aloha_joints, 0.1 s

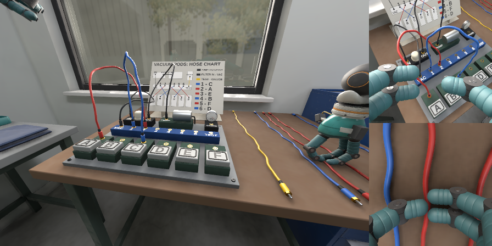R joints 47 60 -35 76 -111 90 -65, 496 -419 -1, -2 0 -100, -14 -99 0, 0, tips 0 -11 129, 12 5 130, -12 4 131. L joints 57 83 -17 97 -74 69 -105, 539 312 365, 56 -52 -64, -69 -72 -2, 23, tips 0 20 130, 12 -20 130, -12 -19 131. Torso joints 481. Base. Head 0 23. Camera 200 0 252, 92 0 -39, 0 -100 0
[0.988, 1.448, -0.302, 1.696, -1.298, 1.197, -1.839, 0.18, 0.000, 0.020, 0.130, 0.012, -0.020, 0.130, -0.012, -0.019, 0.131, 0.828, 1.039, -0.607, 1.323, -1.937, 1.576, -1.130, 0.00, 0.000, -0.011, 0.129, 0.012, 0.005, 0.130, -0.012, 0.004, 0.131, 0.481, 0.000, 0.000, 0.000, 0.000, 0.402]

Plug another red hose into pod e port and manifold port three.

[0.990, 1.447, -0.303, 1.696, -1.299, 1.197, -1.839, 0.18, 0.000, 0.021, 0.130, 0.012, -0.019, 0.130, -0.012, -0.020, 0.131, 0.827, 1.034, -0.611, 1.317, -1.939, 1.572, -1.133, 0.00, 0.000, -0.005, 0.126, 0.012, 0.000, 0.128, -0.012, -0.002, 0.127, 0.481, 0.000, 0.000, 0.000, 0.000, 0.402]
